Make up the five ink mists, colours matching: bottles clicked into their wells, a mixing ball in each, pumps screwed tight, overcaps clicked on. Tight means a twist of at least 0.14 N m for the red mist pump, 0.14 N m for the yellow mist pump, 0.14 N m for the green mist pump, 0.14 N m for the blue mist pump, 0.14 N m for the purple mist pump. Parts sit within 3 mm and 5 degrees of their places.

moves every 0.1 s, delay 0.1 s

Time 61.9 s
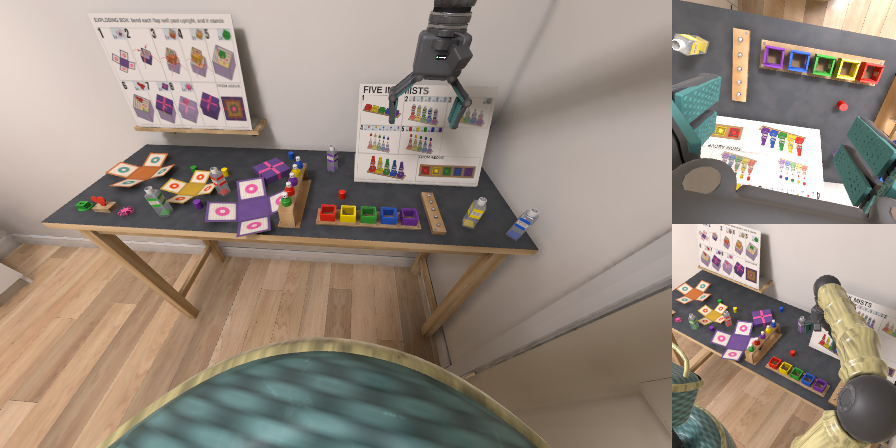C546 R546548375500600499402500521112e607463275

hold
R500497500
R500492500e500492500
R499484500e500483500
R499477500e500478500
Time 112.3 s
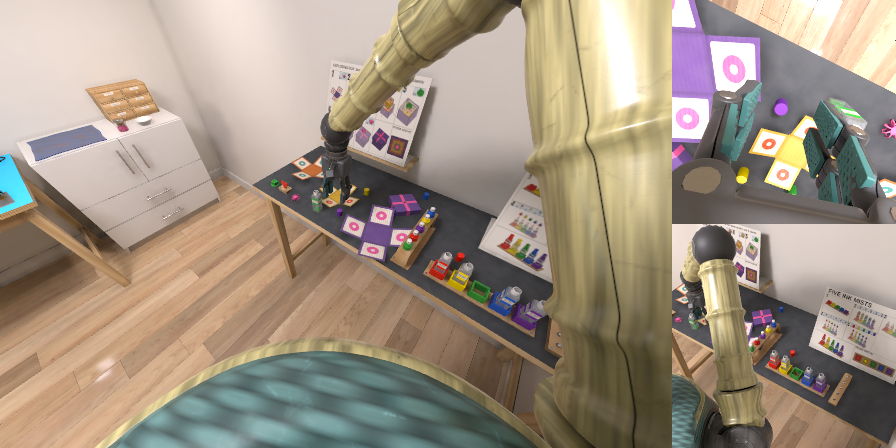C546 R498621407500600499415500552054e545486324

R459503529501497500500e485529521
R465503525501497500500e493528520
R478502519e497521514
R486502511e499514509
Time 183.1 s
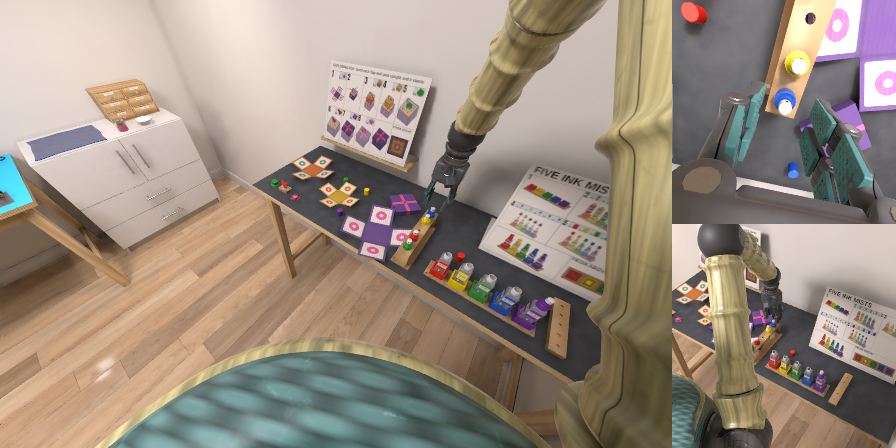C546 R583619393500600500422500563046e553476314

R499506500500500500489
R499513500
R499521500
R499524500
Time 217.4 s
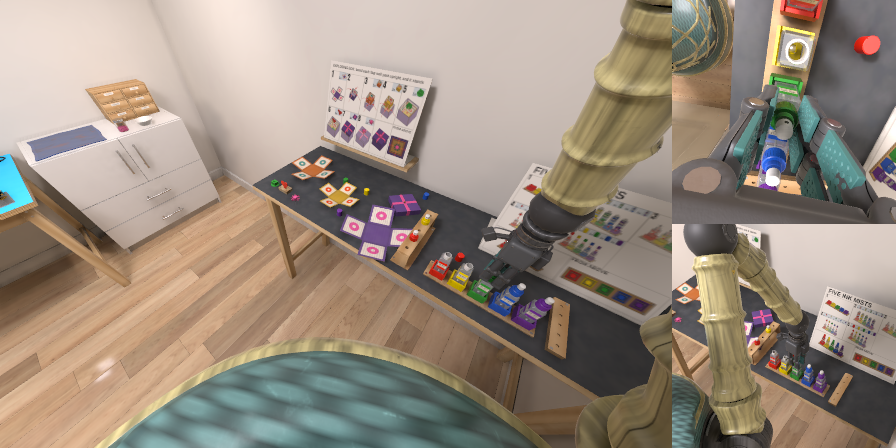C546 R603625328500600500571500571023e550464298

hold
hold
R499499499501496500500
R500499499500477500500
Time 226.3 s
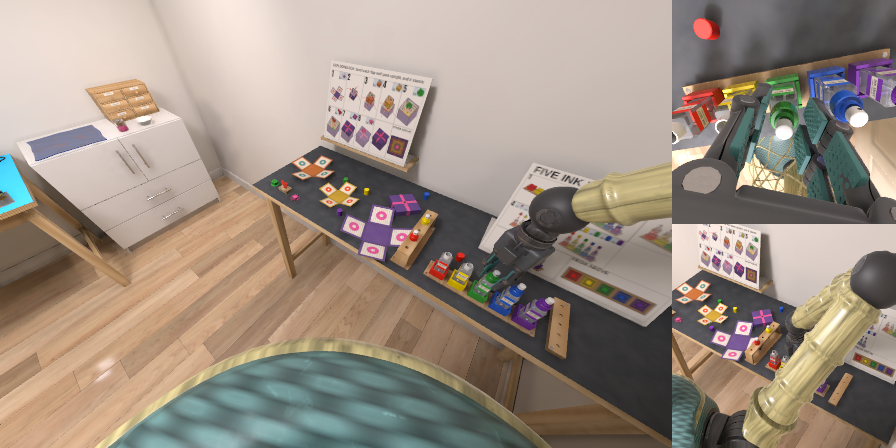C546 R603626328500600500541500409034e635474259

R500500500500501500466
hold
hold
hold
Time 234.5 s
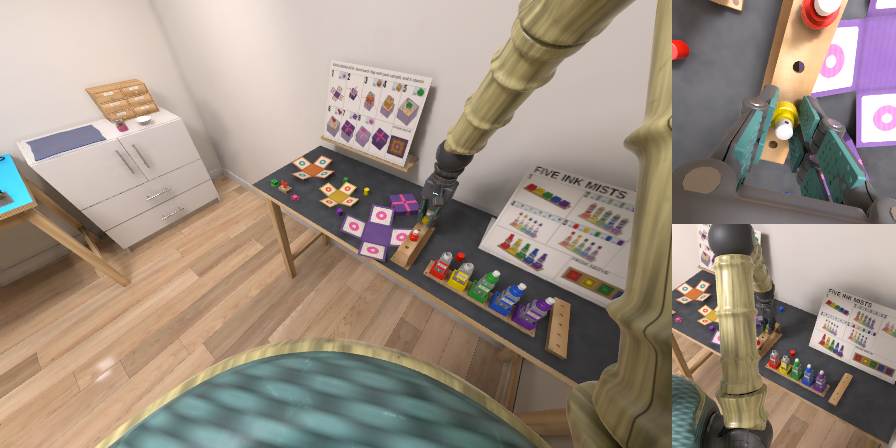C546 R576628384500600500422500563023e559475312

R500462500
R500465499499499500500
R501473495499492500500
R503481490500481500500
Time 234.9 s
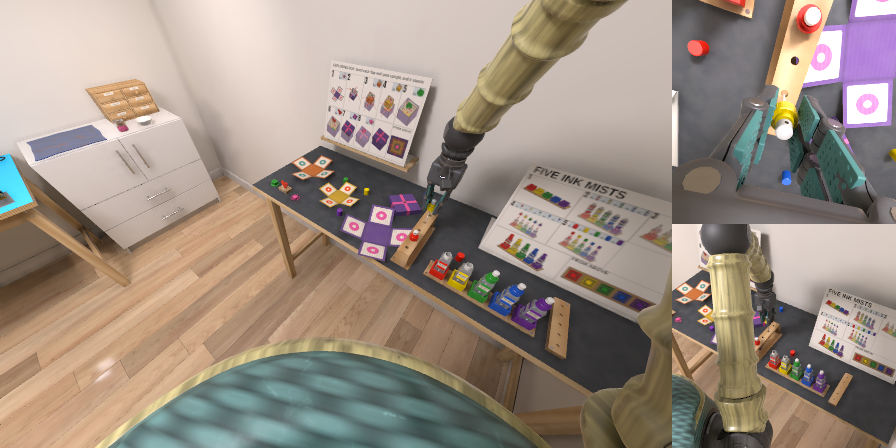C546 R576613384500600500422500562023e557468304

R505488483500467500500
R508492477500456500500
R509494472500450500500
R510496468499448500500
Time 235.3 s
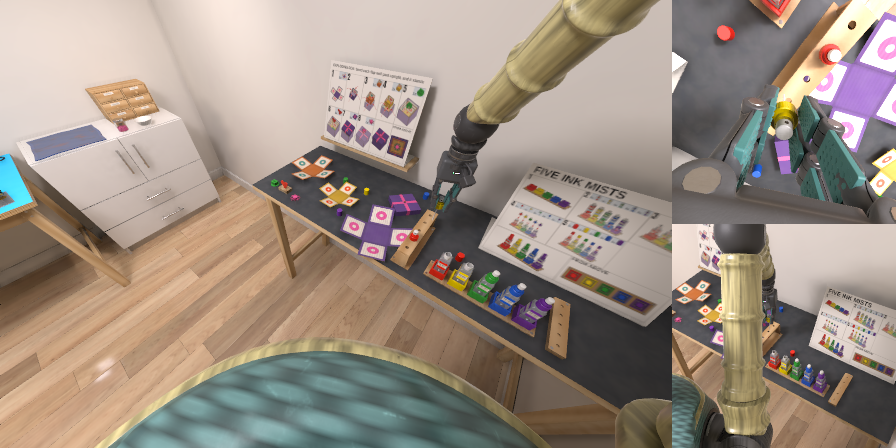C546 R578607378500600500402500522023e569462294

R511497465499447499500
R511498463500447499500
R512498462500447500500
R512499462499447500500
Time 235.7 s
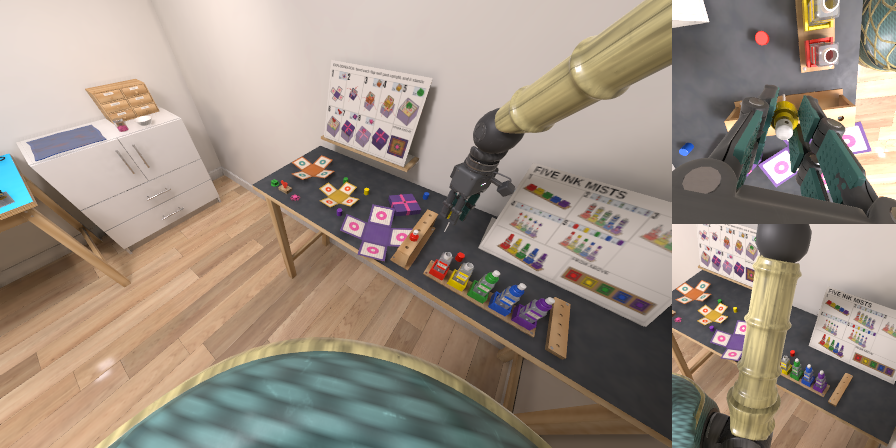C546 R583606363500600501416500446023e592460281

R512501464499447499500
R510501466499447499500
R509500470499450499500
R508500475500455500500
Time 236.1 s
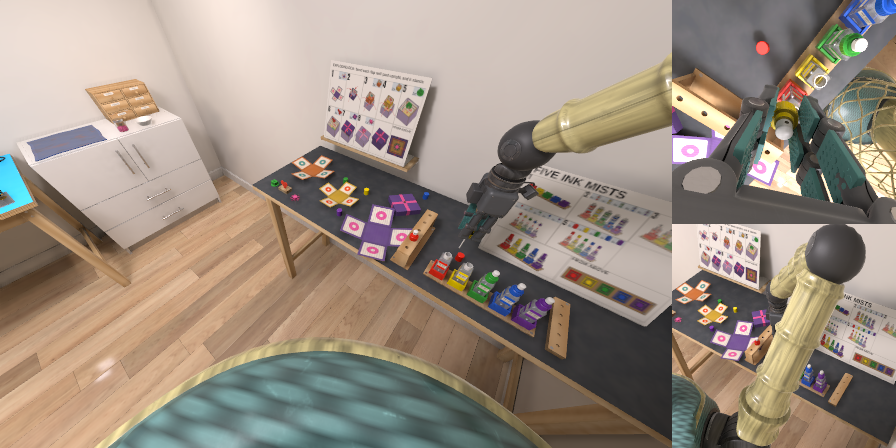C546 R588606347500600500480500402023e615463265

R506501481500463500500
R504501485499471499500
R502501491499480499500
R501500494500488500500
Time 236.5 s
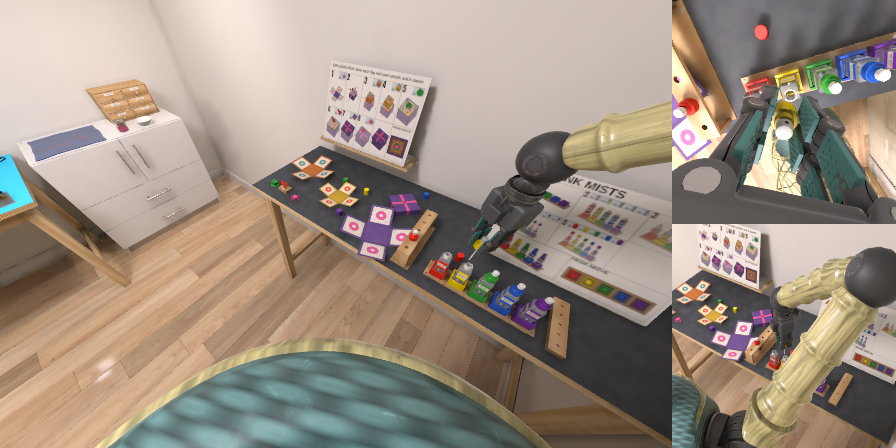C546 R591606339500600500536500407023e631470255

R500500497500494500500
hold
hold
hold
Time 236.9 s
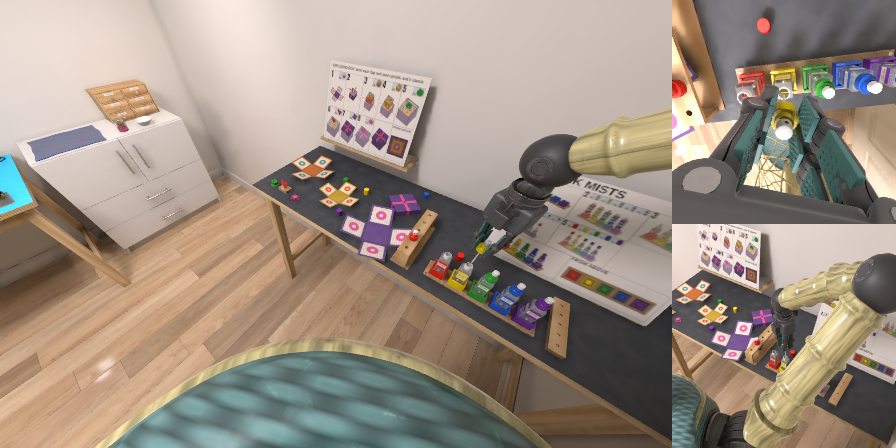C546 R591606337500600500547500412023e634472254

R500501500500493500500
R500505500500484500500
R500517500500470500500
R500529500500458500500e529531516
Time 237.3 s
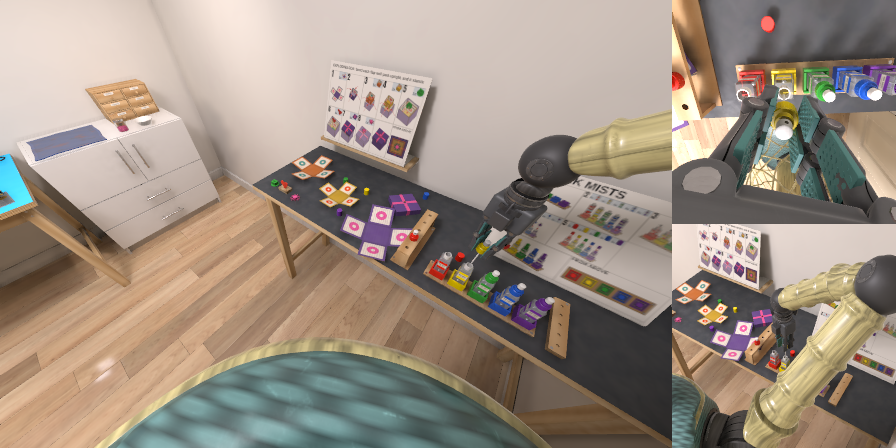C546 R591607337500600500556500417023e636474254

R500534501500455500500e530534519
R500530501500458500500e524530516
R499518500500468500500e516521509
R499507499500480500500e509512502
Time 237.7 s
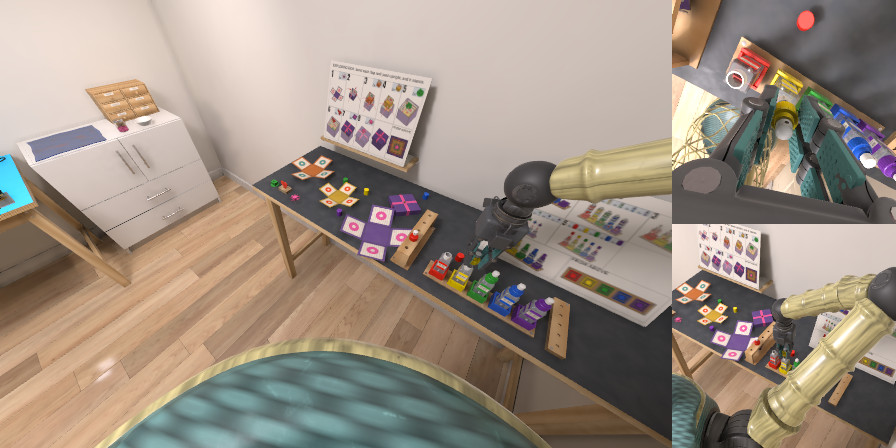C546 R591620337500600500594500466022e647487261

R499500499501491500500e504504499
R499500500
hold
hold
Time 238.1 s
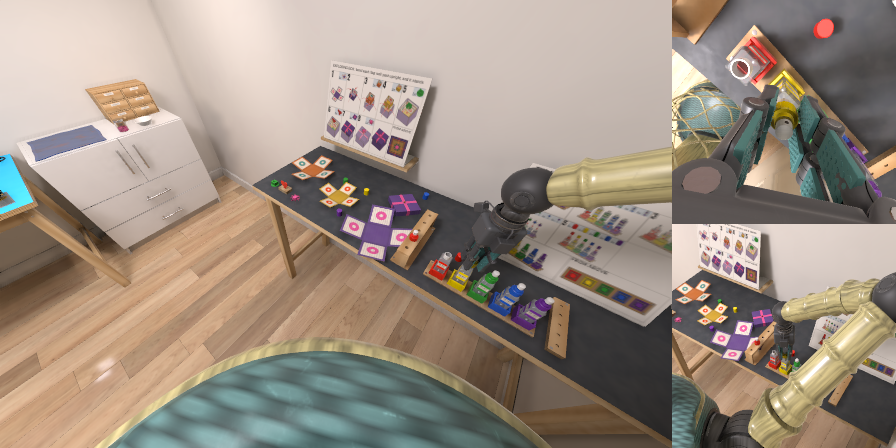C546 R591622337500600500599500484022e650490262

R500501499
R500504499
R499506499
R499507500
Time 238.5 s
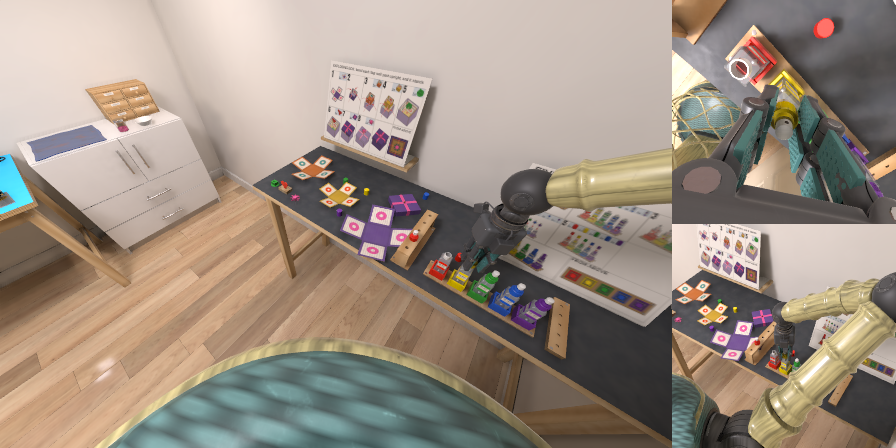C546 R591623337500600500599500484022e650490262

R500507500
R500506500500503500500
R500503500500522500500
R500503500500542500500e480483508
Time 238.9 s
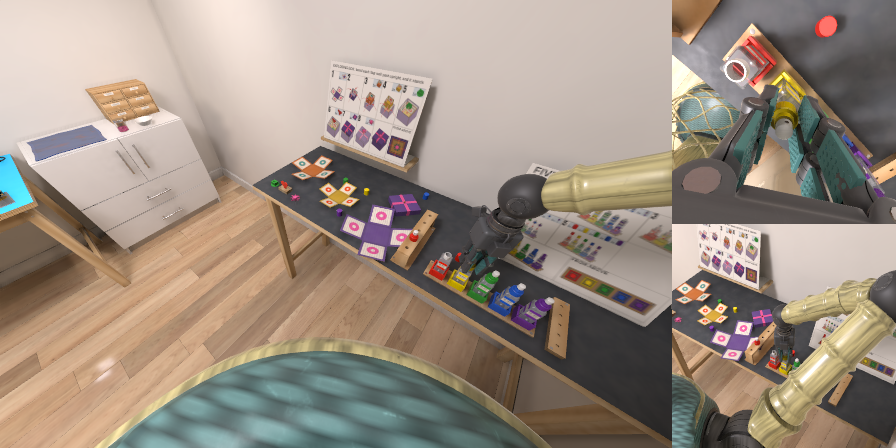C546 R591625337500600500598500482023e649491264

R499504500500552500500
R500504500500554500500
R500503500500555501500
R500503500500555501500e464476512
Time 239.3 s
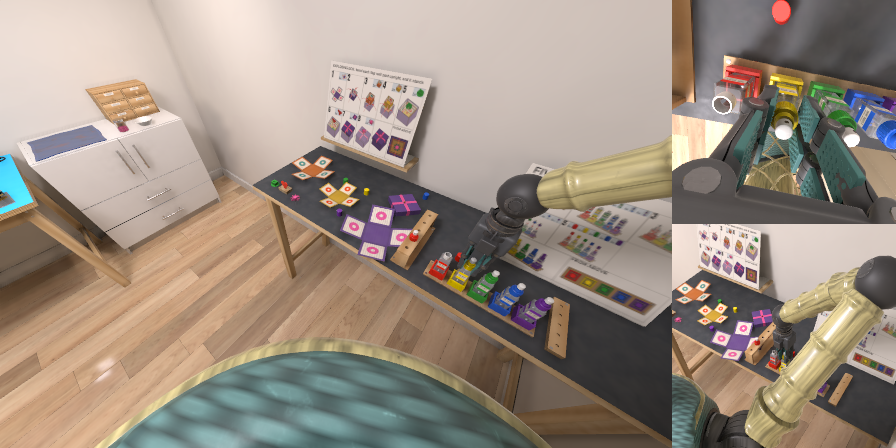C546 R591625337500600500565500424023e639481268

R500503500500554500500
R500503500500555500500
R500503500500555500500e456479516
R500503500500555500500
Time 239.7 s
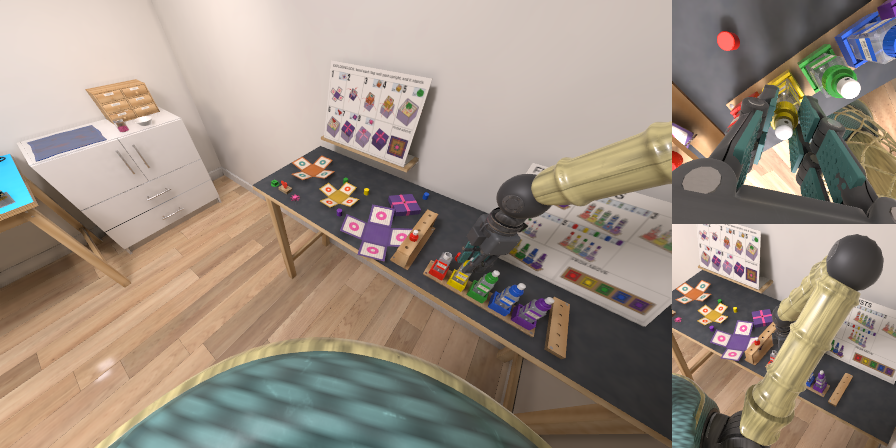C546 R591625337500600500490500401023e622471273

R500503500500554500500
R500503500500554500500
R500503500500555500500
R500503500500555500500
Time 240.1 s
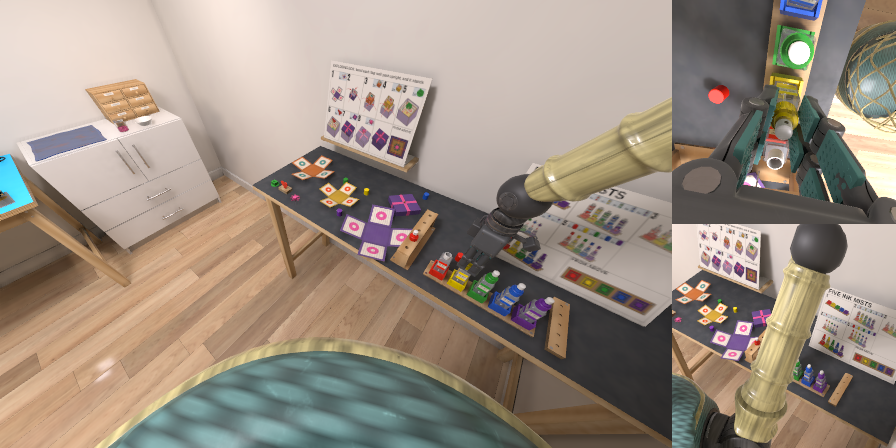C546 R591625337500600500422500438023e604463278

R500503500500554501500
R500503500500554501500
R499504500500555500500
R499504500500555500500
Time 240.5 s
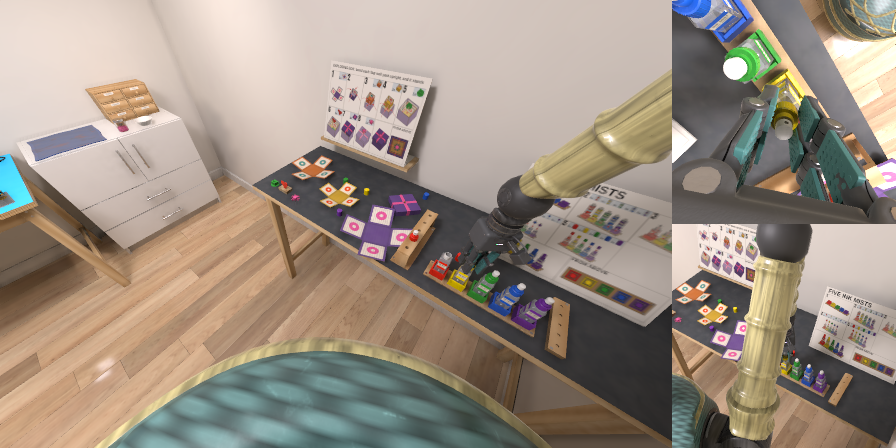C546 R591625337500600500401500513023e587460283

R499503500500554501500
R500504499500554501500
R500504499500555501500
R499503500500553501500
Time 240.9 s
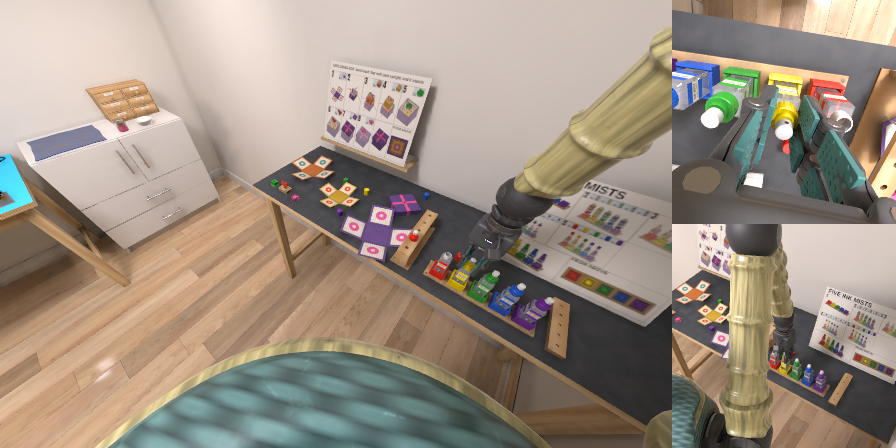C546 R591625337500600500440500580023e572459288

R499503500500543500500
R500503500500531500500
R500503500500518500500
hold
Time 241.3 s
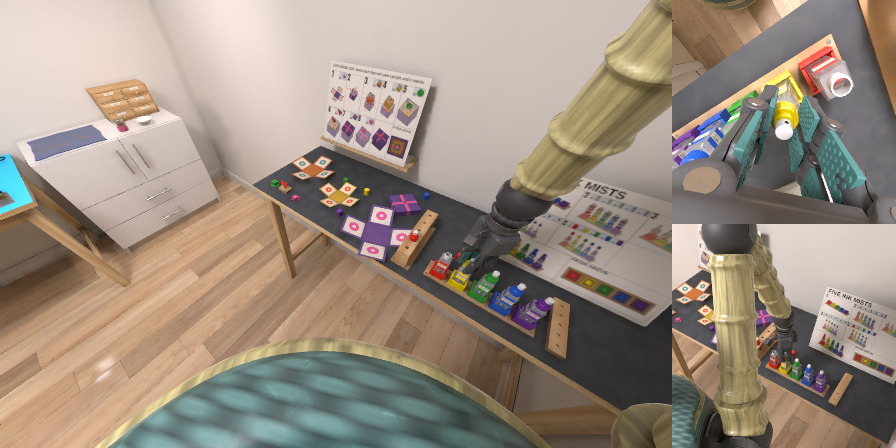C546 R592625337500600500499500600023e561460292

hold
R500503499500500500511
hold
hold
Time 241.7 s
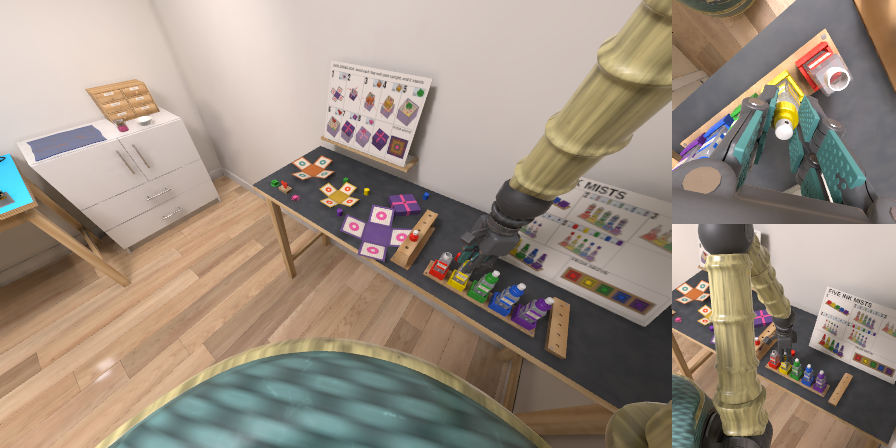C546 R591626337500600500505500600026e559460293

hold
R499499500500496500500
R499499500500477500500
R500499500500457500500e533496488
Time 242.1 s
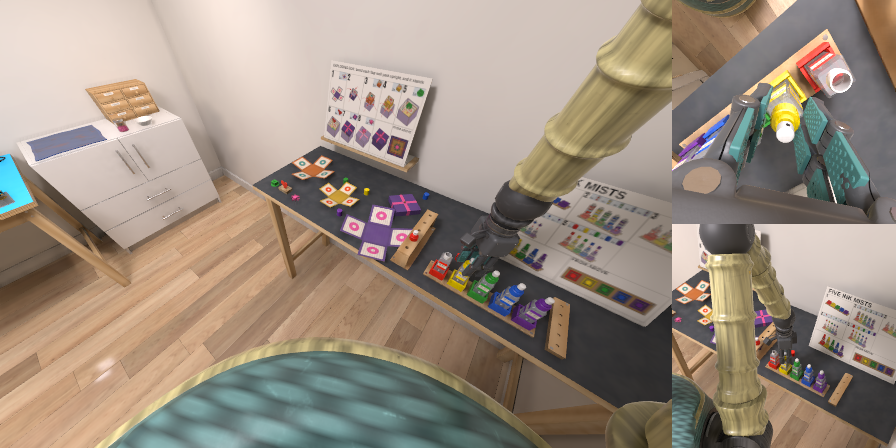C546 R591626337500600500503500600034e560461293

R501499500500447500500
R501499500500444500500
R499499501500444500500
R499498501500445500500
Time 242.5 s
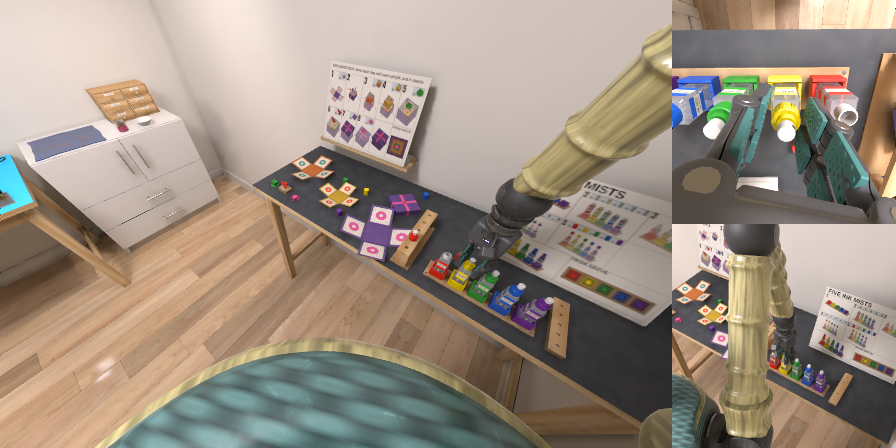C546 R591626337500600500436500576034e574459288

R500499500500445500500
R500500499500445499500
R499500500500445499500
R499500500500445500500
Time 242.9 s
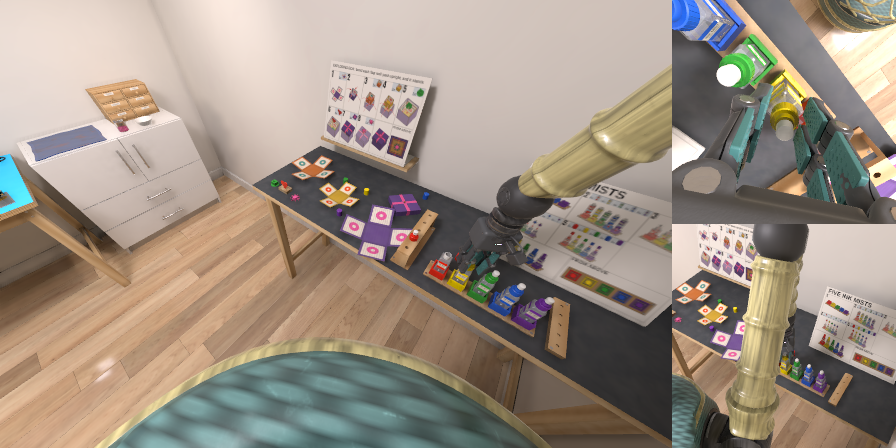C546 R591626337500600500400500504034e589460283

R500500500500445500500
R501500499500445500500
R499500500500445500500
R499500500500445500500e549520485
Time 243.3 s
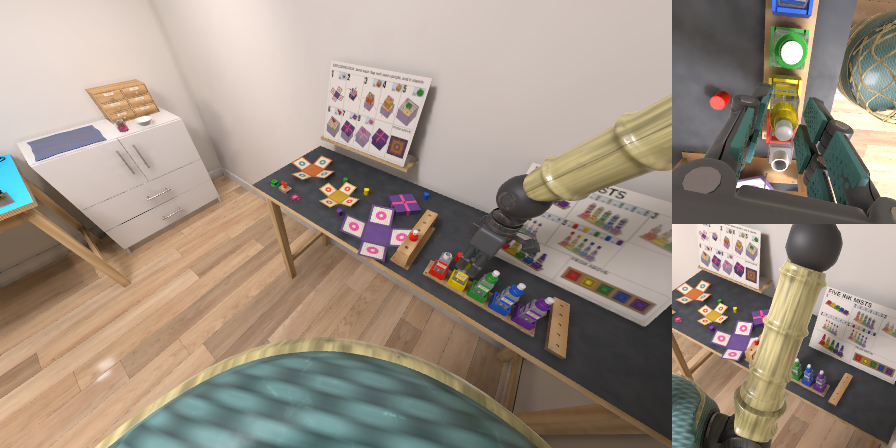C546 R591625337500600500429500429034e606464278

R500500500500444500500
R501500500500445500500
R500500500500445499500
R499500500500445499500
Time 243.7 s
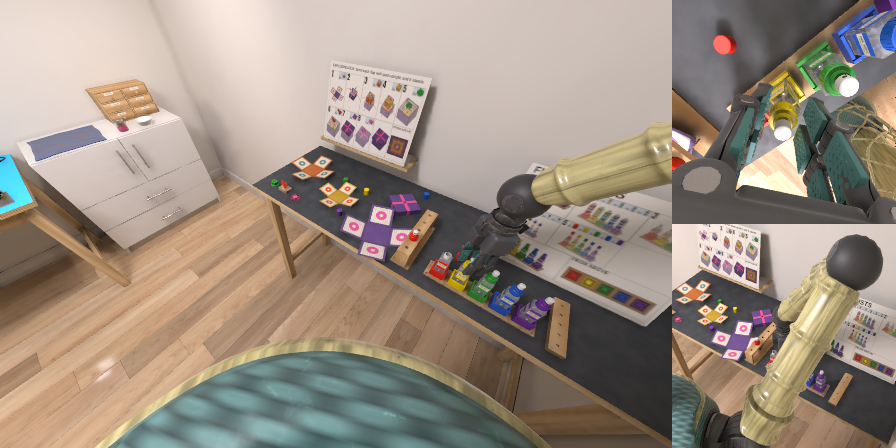C546 R591625337500600500505500400034e626473271

R499500500500444500500e540529488
R500500500500447500500
R500500500500457500500
R499500500500469500500e519517495
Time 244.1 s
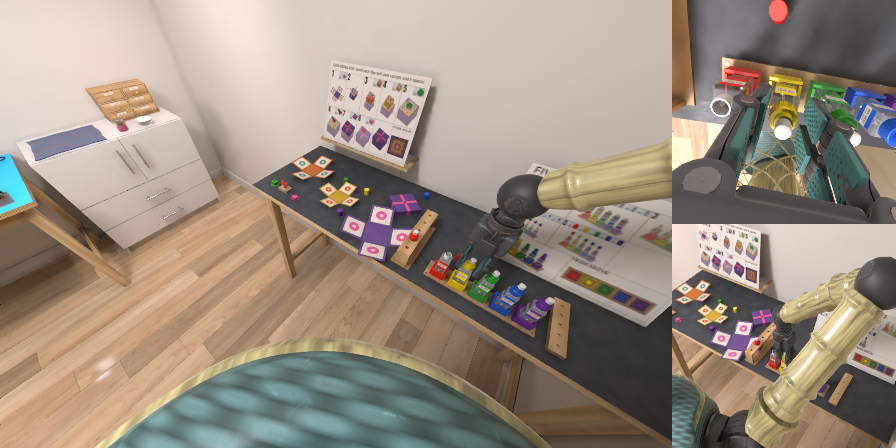C546 R591625337500600500576500435034e642484267

R498500500500483500500
hold
hold
R499500500500501500466
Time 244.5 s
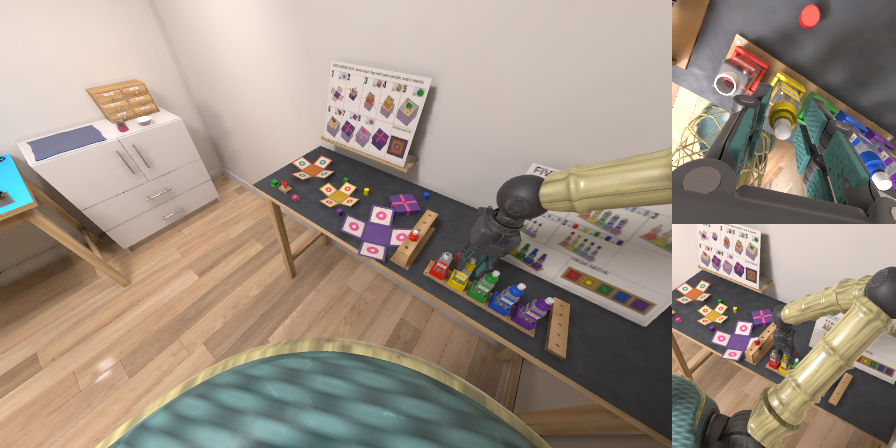C546 R591626337500600500592500460034e647489265

hold
R499500500500500500500
hold
R500500500500504500500
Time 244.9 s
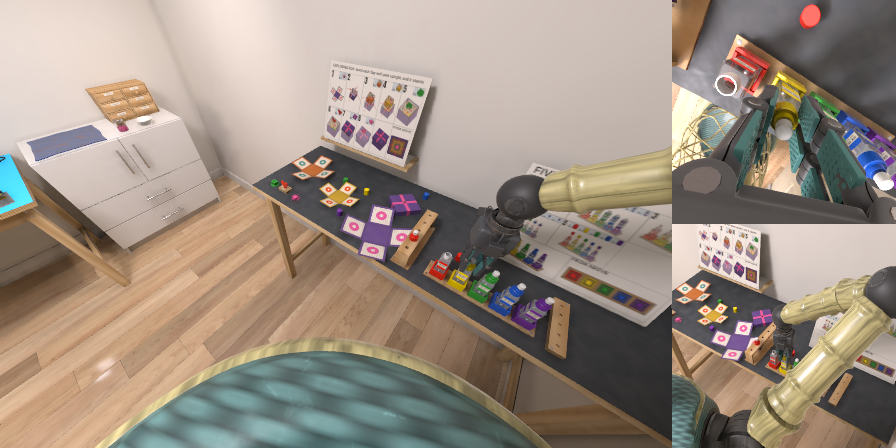C546 R591626337500600500592500460023e647489265

R500500500500523500500
R500501500500544500500
R499502500500554500500e470476510
R499503500500555500500
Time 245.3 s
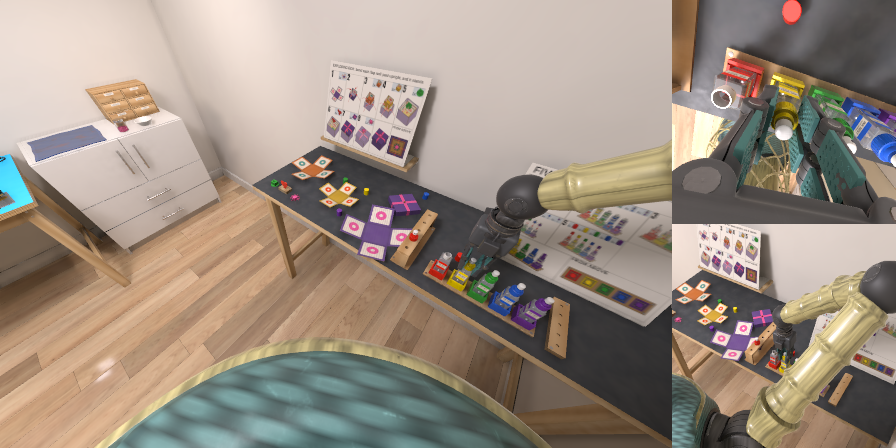C546 R591626337500600500574500432023e642484267

R500503500500555501500
R500503500500556501500
R499503500500556500500
R499503500500556500500
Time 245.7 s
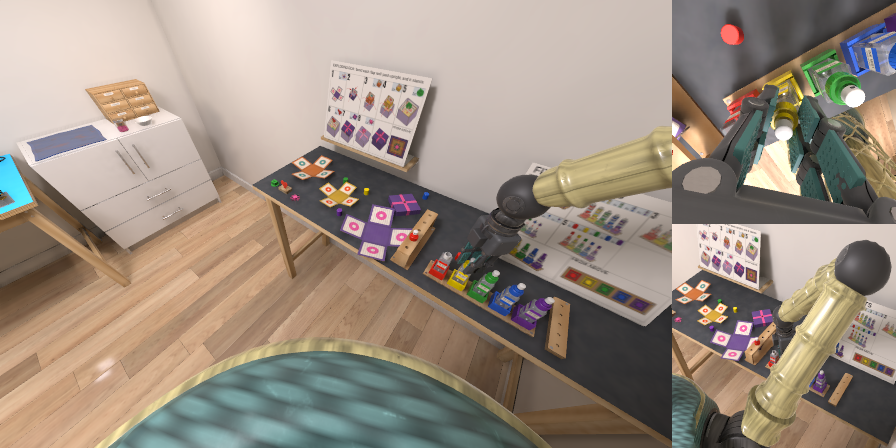C546 R591626337499600500500500400023e627473272

R500503500500556500500
R500503500500556500500e455484517
R500503500500556500500
R500503500500556500500
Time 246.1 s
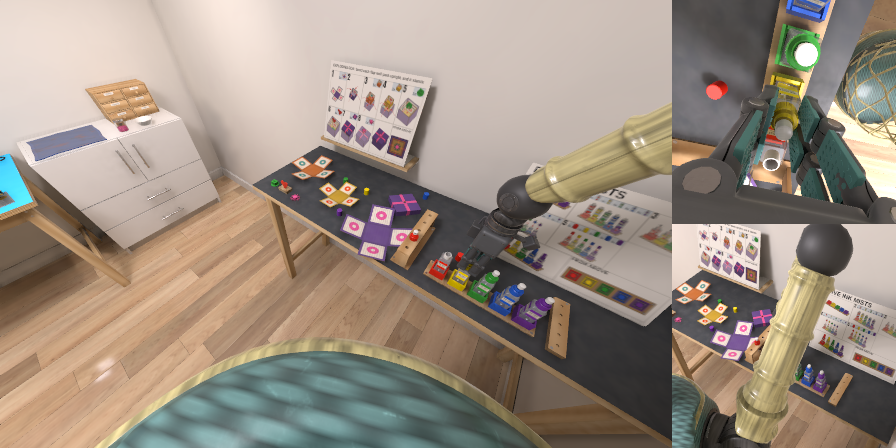C546 R591626337500600500426500432023e607464278

R499503500500556500500
R499503500500556500500
R500503500500556501500
R500503500500556501500
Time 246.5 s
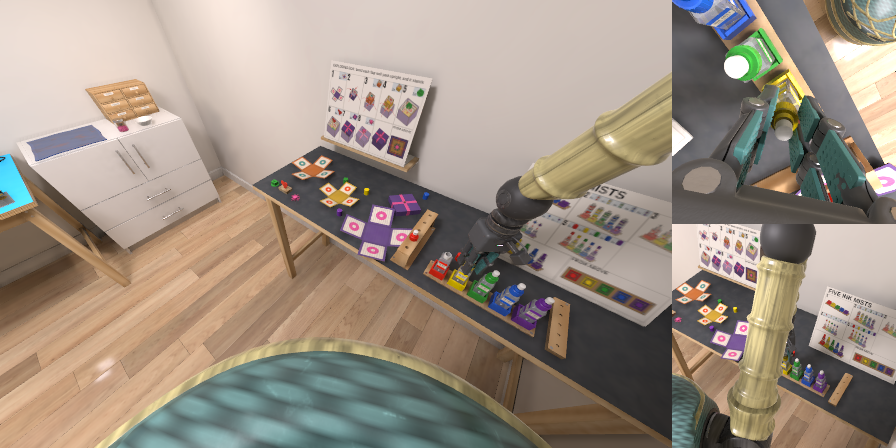C546 R591626337500600500400500509023e589460284

R499503500500555501500
R499503500500555500500
R499503500500556500500
R499503500500554501500
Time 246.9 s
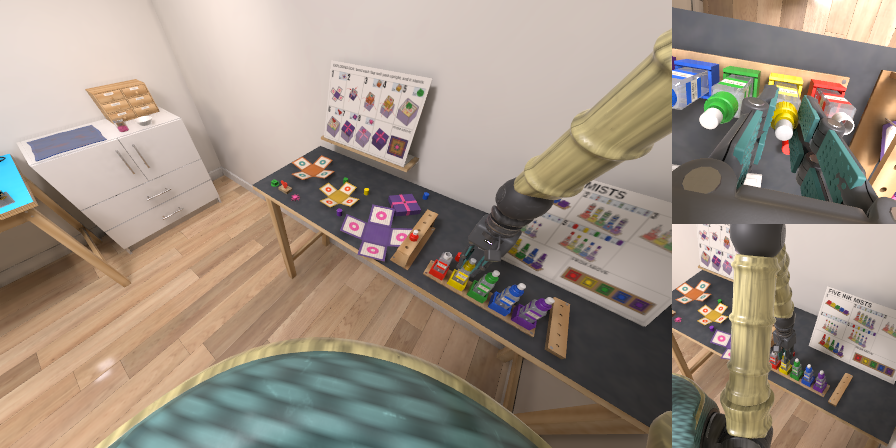C546 R591626337500600500439500579023e574459289

R499503500500544501500
R500503500500531501511
R499502500500517500500
hold
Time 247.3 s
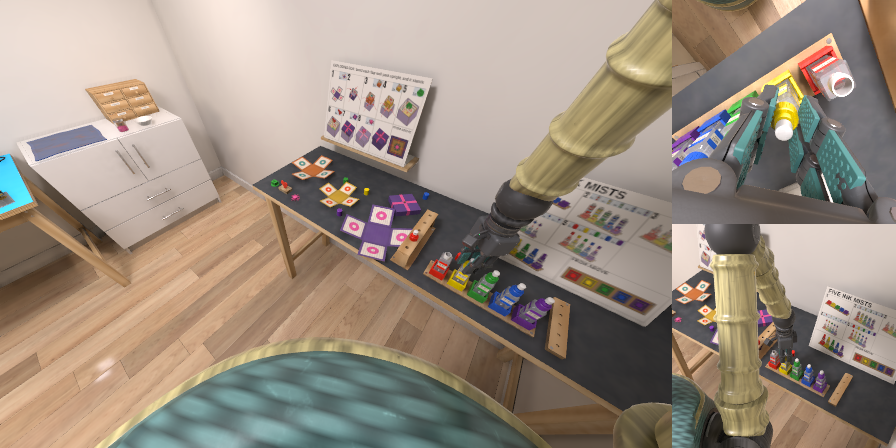C546 R592626337500600500500500600025e562460293

R500500499
R500500499
hold
hold
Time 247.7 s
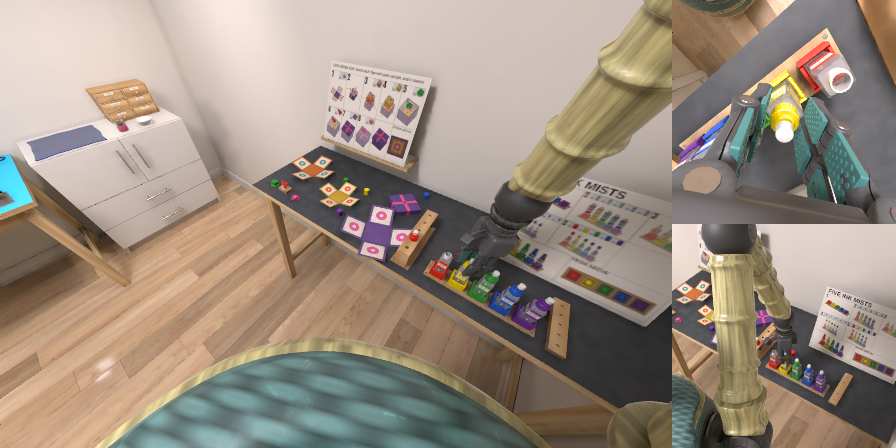C546 R591627337500600500505500600034e561461293

R499499500500477500500
R500499500500454500500e535496488
R501499500500445500500
R501499500500445500500
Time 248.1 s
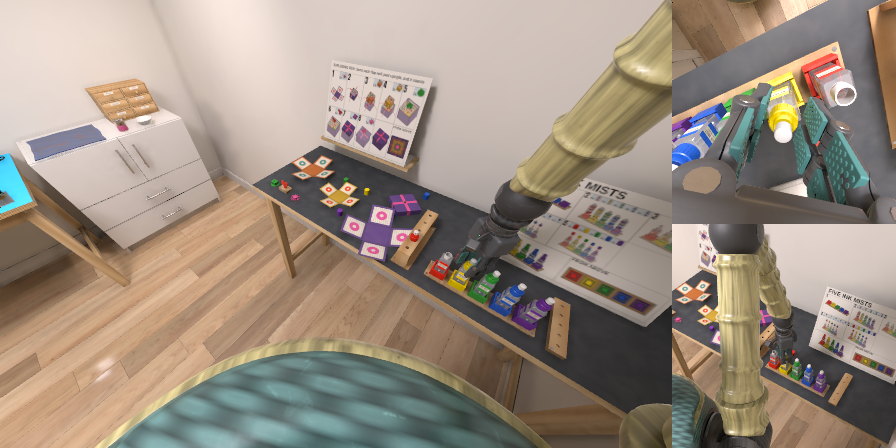C546 R592626337500600500472500596034e568460291

R498498500500444500500
R498498500500444500500
R500499500500445500500
R501500500500445499500
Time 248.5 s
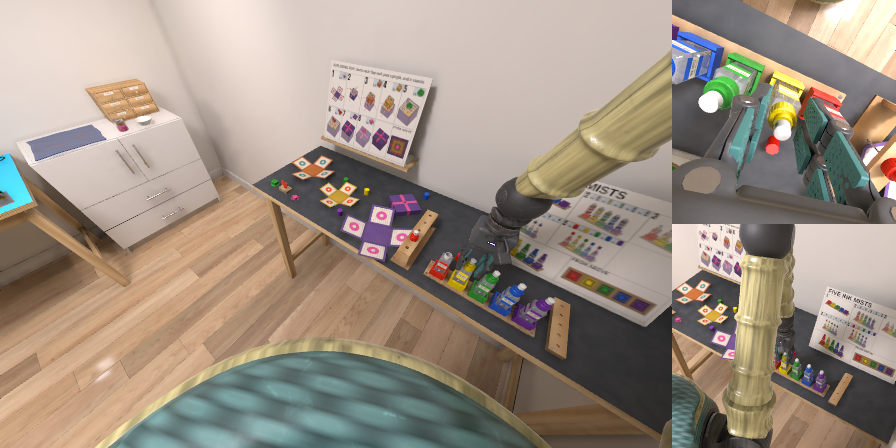C546 R591626337500600500410500544034e583460285

R500500500500445499500
R499500500500445500500
R499500500500445500500
R500501500500445500500
